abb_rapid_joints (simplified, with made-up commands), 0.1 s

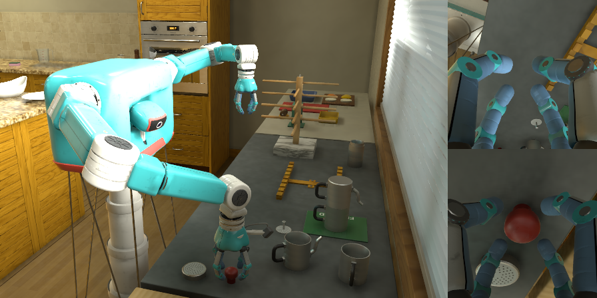R joints 64 59 -82 90 -98 68 -18, 476 -322 34, 0 0 -100, -46 -89 0, 49, tips 0 -32 123, 31 0 123, 0 31 123, -31 0 123. L joints 59 89 -44 126 -78 94 118, 347 360 271, 1 0 -100, 41 91 0, 29, tips 0 21 123, 21 0 123, 0 -21 123, -21 0 124. Torso joints 542. Base. Camera 701 -1178 664, -26 91 -33, 96 28 0
T_ROB_R: MoveAbsJ [63.8,58.7,-82.0,89.6,-97.7,67.7,-17.6], v10, fine, tool0;
T_ROB_R: g_MoveTo 49.4;
T_ROB_R: Set_thumb [0.0,-31.6,123.2];
T_ROB_R: Set_index [31.2,0.0,123.3];
T_ROB_R: Set_middle [0.0,31.2,123.3];
T_ROB_R: Set_ring [-31.2,0.0,123.3];
T_ROB_L: MoveAbsJ [58.9,89.4,-44.0,125.9,-77.7,94.4,118.3], v10, fine, tool0;
T_ROB_L: g_MoveTo 29.2;
T_ROB_L: Set_thumb [0.0,21.3,123.2];
T_ROB_L: Set_index [21.4,0.0,123.0];
T_ROB_L: Set_middle [0.0,-21.3,123.2];
T_ROB_L: Set_ring [-21.2,0.0,123.5];
Set_torso [542.1];
Set_base [0.0,0.0,0.0];

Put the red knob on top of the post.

T_ROB_R: MoveAbsJ [63.5,58.4,-82.1,89.4,-98.1,67.4,-17.5], v40, fine, tool0;
T_ROB_R: g_MoveTo 49.6;
T_ROB_R: Set_thumb [0.0,-31.5,123.5];
T_ROB_R: Set_index [31.6,0.0,123.4];
T_ROB_R: Set_middle [0.0,31.5,123.4];
T_ROB_R: Set_ring [-31.6,0.0,123.4];
T_ROB_L: g_MoveTo 28.9;
T_ROB_L: Set_thumb [0.0,20.9,123.4];
T_ROB_L: Set_index [21.5,0.0,123.0];
T_ROB_L: Set_middle [0.0,-21.4,123.2];
T_ROB_L: Set_ring [-21.3,0.0,123.5];
Set_base [0.1,0.0,0.0];
